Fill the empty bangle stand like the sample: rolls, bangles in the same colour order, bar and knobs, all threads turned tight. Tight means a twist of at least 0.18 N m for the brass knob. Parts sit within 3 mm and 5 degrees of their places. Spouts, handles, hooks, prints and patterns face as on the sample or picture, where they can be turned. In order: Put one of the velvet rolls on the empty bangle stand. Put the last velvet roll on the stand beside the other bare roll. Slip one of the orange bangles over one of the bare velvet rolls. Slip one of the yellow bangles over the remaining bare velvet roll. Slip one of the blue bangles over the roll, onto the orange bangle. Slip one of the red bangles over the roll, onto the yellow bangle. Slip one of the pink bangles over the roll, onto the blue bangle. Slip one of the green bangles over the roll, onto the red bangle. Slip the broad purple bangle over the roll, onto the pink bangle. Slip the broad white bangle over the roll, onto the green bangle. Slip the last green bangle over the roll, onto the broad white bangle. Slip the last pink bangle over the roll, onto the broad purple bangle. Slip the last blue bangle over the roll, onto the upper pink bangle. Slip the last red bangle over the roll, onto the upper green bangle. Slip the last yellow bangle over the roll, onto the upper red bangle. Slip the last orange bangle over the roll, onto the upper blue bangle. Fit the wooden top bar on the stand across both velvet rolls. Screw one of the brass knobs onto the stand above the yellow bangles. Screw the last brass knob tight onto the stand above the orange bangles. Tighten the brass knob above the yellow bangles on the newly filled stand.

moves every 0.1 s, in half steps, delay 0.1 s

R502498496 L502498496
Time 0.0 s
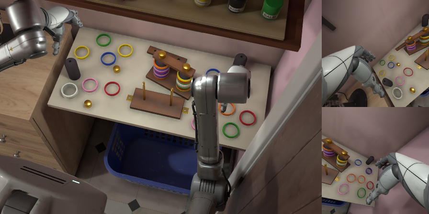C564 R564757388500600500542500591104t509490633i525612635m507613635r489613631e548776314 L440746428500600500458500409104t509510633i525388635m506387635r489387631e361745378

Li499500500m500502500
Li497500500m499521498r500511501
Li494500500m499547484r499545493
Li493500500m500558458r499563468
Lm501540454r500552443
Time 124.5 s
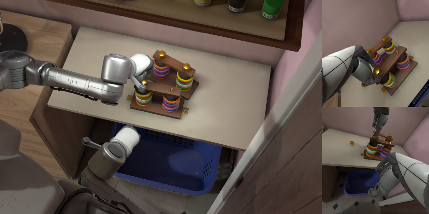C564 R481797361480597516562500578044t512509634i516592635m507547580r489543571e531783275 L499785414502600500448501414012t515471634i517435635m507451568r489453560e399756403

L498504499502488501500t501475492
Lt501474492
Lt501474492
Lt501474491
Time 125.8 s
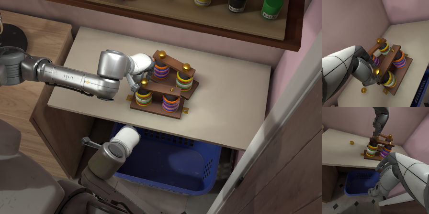C564 R481797361480597516562500578044t512509634i516592635m507547580r489543571e531783275 L499785414501600500429500430012t515471634i517435635m507451568r489453560e394753407

Lt501474491
L498494499t501474491
Lt501474491
Lt501474491
Lt501474491
L496494498500498500500t501487497i502512497
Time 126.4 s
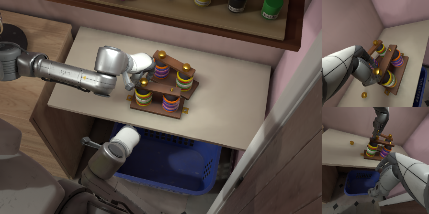C564 R481797361480597516562500578044t512509634i516592635m507547580r489543571e531783275 L499785414501600500423500436012t515471634i517435635m507451568r489453560e392751408

L496494498500490500500t500501500i500501500
L496496498500488500500i500500499
L495502493503494499500i500500499
L487504500t500500499i500500499
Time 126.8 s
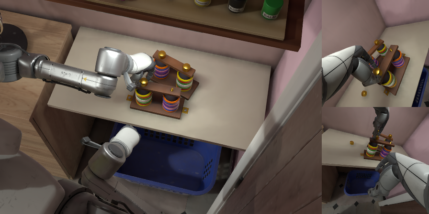C564 R481797361480597516562500578044t512509634i516592635m507547580r489543571e531783275 L499785414501600500426501432015t515473634i517433636m507451568r489453560e393752407

L476504517t500501500i499500500
L467502517t499505500i500497500m500500501
L465500498t500503500i500494500m500499504r500502505
L488498471501500498500t500500501m500500505r500503507
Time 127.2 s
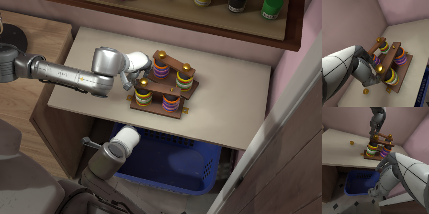C564 R481797361480597516562500578044t512509634i516592635m507547580r489543571e531783275 L495786416501600501427502432017t515474634i516431635m507451568r489453560e389753408

L525498446m499502508r500503507
L552500455m499502508r500501506e557500489
L563500492t500499500
L534498535i501507500
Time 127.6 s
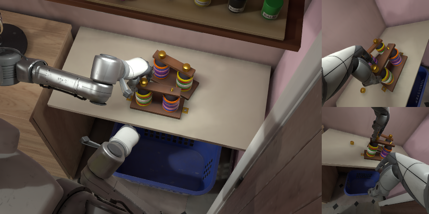C564 R480797362480597516562500578044t512509634i516592635m507547580r489543571e531783275 L498786409502600502427503432022t514475634i516420636m507453577r489457569e393754406

L483498561i500502500m500500502r500500501
L445498546
R495498502500500500500 L433498508t501491499i499500500
L465500462
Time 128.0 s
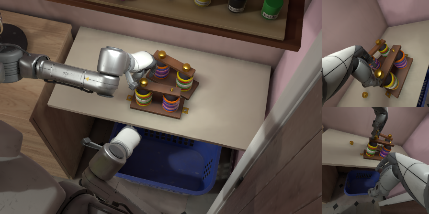C564 R481797361480597516562500578044t512509634i516592635m507547580r489543571e531783275 L498786417502600502427502432022t514478635i517425635m507453580r489456571e391752408

L515498436t500499500e528510489
L550498451
L563500492i502509499
L534498535i502507499
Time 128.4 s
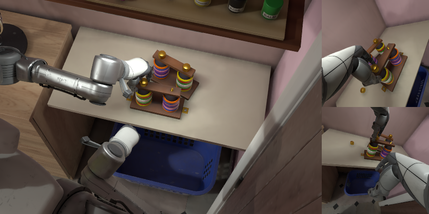C564 R481797362480597516562500578044t512509634i516592635m507547580r489543571e531783275 L498786409502600502427503432021t515474634i515420636m507453580r489457571e393754406

L483496561i500502500
L445496546
L434498507t501492499i499499500
L466500460t501495499
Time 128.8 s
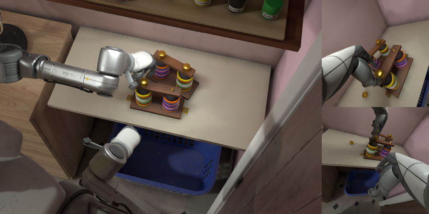C564 R481797361480597516562500578044t512509634i516592635m507547580r489543571e531783275 L498785417502600502427502432022t514478635i516425636m507453580r489457571e391752408

L515498436t500499500e526510489
L550498451
L563500492i502509499
L534498535i502508499
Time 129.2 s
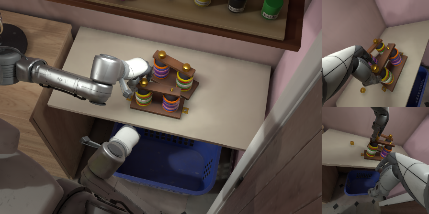C564 R481797362480597516562500578044t512509634i516592635m507547580r489543571e531783275 L498786409502600502427503432022t515474634i515419636m507453580r489457571e393754406

L483498561i500502500
L445498546
L432498510t501491499
L465498462e477508497
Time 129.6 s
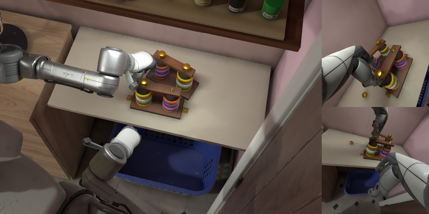C564 R481797361480597516562500578044t512509634i516592635m507547580r489543571e531783275 L498786417501600502427502432022t514478635i516425636m507453580r489457571e391752407

L515498436t500499500
L550498451
L563500492i502509499
L534498535i501507499
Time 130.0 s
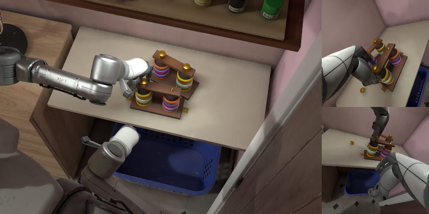C564 R481797362480597516562500578044t512509634i516592635m507547580r489543571e532783275 L498786409502600502427503432021t515474634i515419636m507453580r489457571e393755406

L483498561i500502500
L445496546
L433498508e441502510
L465500462t501495499
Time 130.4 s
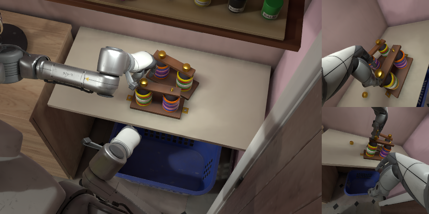C564 R481797361480597516562500578044t512509634i516592635m507547580r489543571e532783274 L498785417502600502427502432022t514478635i516425636m507453580r489457571e391752407

L515498436t500499500
L550498451
L564500490i502509499
L534498535i501507499
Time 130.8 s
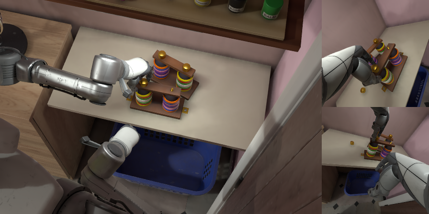C564 R480797362480597516562500578044t512509634i516592635m507547580r489543571e531783275 L498786409502600502427503432021t515474634i515420636m507453580r489457571e393755406

L483496561i500501500
L446496544e448490518
L434498507t502492499e441500510
L465500462t501495499
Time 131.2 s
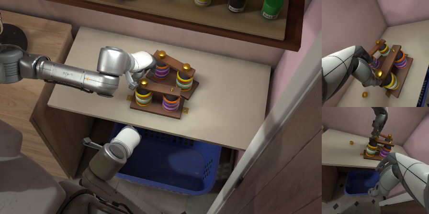C564 R481797361480597516562500578044t512509634i516592635m507547580r489543571e531783275 L498785417502600502427502432022t514478635i516425636m507453580r489457571e391752408

L515498436t500499500
L550498451
L563500492i502509499
L533498537i501507499
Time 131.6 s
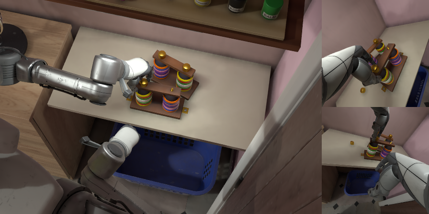C564 R481797362480597516562500578044t512509634i516592635m507547580r489543571e531782274 L498786409502600502427503432021t515474635i515419636m507453580r489457571e393755405

L483496561i500502500
L446496544e448490518
L434498507t502491499
L465500462t501495499
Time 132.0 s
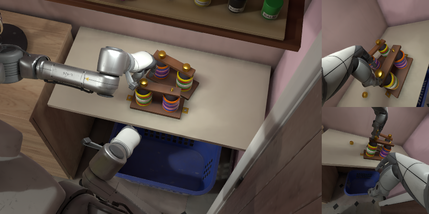C564 R481797361480597516562500578044t512509634i516592635m507547580r489543571e532782274 L498785417502600502427502432022t514478635i516425636m507453580r489457571e391752408

L515498436t500499499i500500499
L550498451
L565498486t500501500i502507499
L536496532i502509499
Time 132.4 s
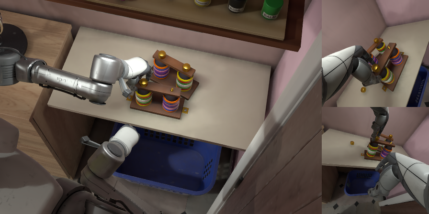C564 R480797362480597516562500579044t512509634i516592635m507547580r489543571e531782275 L498786410502600502427503431021t515473634i515418636m507453580r489457571e393755405

L485498560i500502500e478480520
L454498551
L446498531t501495500
L471500499t501492499
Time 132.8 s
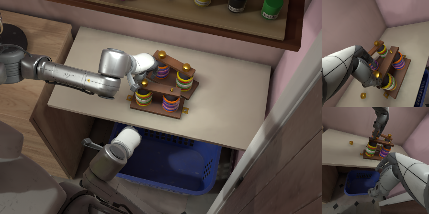C564 R481797360480596517562500578044t512509634i516592635m507547580r489543571e532783274 L500785416501600502427502432024t514480635i517425635m507453580r489457571e392752407

L506500471t501498500
L522496466
L513496480t500501500
hold
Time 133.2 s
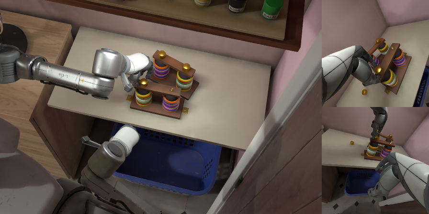C564 R481797362480597516562500578044t512509634i516592635m507547580r489543571e531783275 L498786414502600502427503432018t515473634i517425635m507453580r489457571e392753407

L496500500
hold
hold
L499478497t500502500i500498500
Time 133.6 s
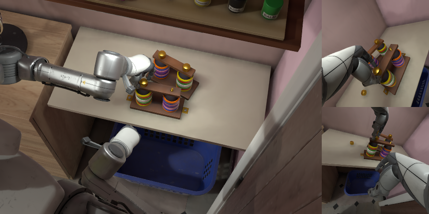C564 R481797361480597516562500578044t512509634i516592635m507547580r489543571e532783275 L498786413502600502427502432018t515474634i517425635m507453580r489457571e392753407

L496462500t499506500i500494500
L484466514500492500500t499506500i500494500
L470486532500484500500
L460516547500476500500e472504502
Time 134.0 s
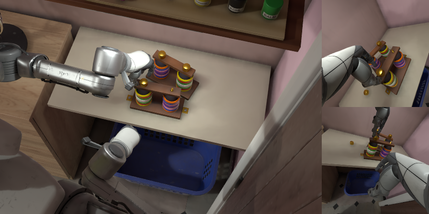C564 R481797361480597516562500578044t512509634i516592635m507547580r489543571e532783274 L497781414502600502428502430026t514479634i517420635m507453580r489457571e392752408

L451544556500470500500
L449558561500468500500
L449558561500470500500
L448556563502470501500
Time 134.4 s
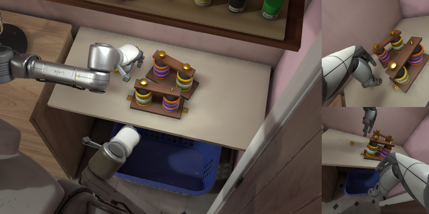C564 R481797361480597516562500578044t512509634i516592635m507547580r489543571e532782274 L488788426502600501444502417028t514480634i517419635m507453580r489457571e385755407

L447554560502470501500e473516491
L448550559502470501500
L452546554500472500500
L464544540500476500500
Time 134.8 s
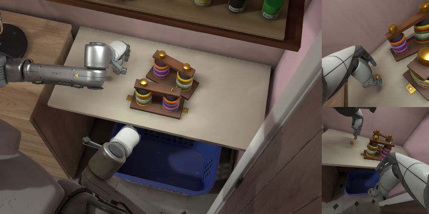C564 R481797361480597516562500578044t512509634i516592635m507547580r489543571e532783274 L477800439501600502463502407028t514480634i517419635m507453580r489457571e379759404

L477542528503480499500
L485538517503484499500
L491532509502488501500
L496518503
